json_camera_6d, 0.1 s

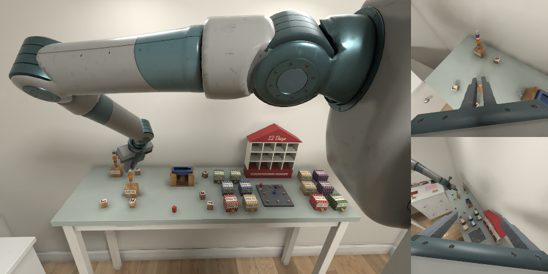R 452 -252 713, -71 43 56, 51 -23 83, 128. L -329 132 890, -42 58 70, 70 -28 66, 14. Base. Camera 662, 4 -90 -43
{"right": {"position": [0.452, -0.252, 0.713], "rotation": [-0.482, -0.874, 0.052, 0.511, -0.233, 0.827], "gripper": 0.128}, "left": {"position": [-0.329, 0.132, 0.890], "rotation": [-0.579, -0.763, 0.288, 0.699, -0.282, 0.658], "gripper": 0.014}, "base": [0.000, 0.000, 0.000]}

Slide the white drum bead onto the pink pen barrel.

{"right": {"position": [0.452, -0.252, 0.713], "rotation": [-0.482, -0.875, 0.053, 0.511, -0.231, 0.828], "gripper": 0.128}, "left": {"position": [-0.329, 0.137, 0.893], "rotation": [-0.579, -0.764, 0.286, 0.698, -0.283, 0.658], "gripper": 0.013}, "base": [0.000, 0.000, 0.000]}
